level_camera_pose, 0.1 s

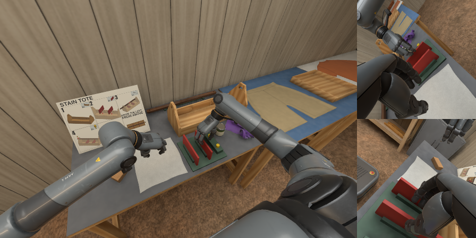R 142 602 467, 3 100 -2, -90 2 -43, 36, tips 17 20 124, 26 73 125, 6 73 125, -13 40 67. L -102 517 335, -10 97 22, -90 0 -43, 36, tips 17 -20 124, 26 -73 125, 6 -73 125, -13 -40 67. Base. Head -25 44. Camera 720, 0 69 72, 100 0 0
R535650367503600498410502457036t500500500i500500500m500500500r500500500 L474629334490597522410500457036t500500500i500500500m500500500r500500500 B500500500 E500500

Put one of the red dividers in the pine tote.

R535652368503600498410502457034t500502500i500499500m500499500
